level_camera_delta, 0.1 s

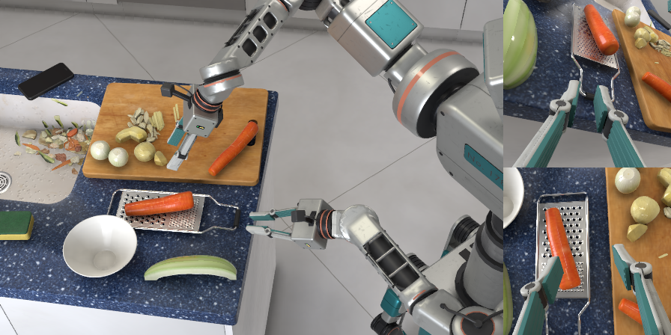R -232 1383 1188, -48 88 -2, -5 0 100, 64. L -45 1472 1041, -83 44 35, 25 -27 93, 20. Camera 1549, -3 77 63, 100 4 0

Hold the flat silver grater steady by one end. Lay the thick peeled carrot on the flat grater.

R500501500500500500500 L523488490500500499500
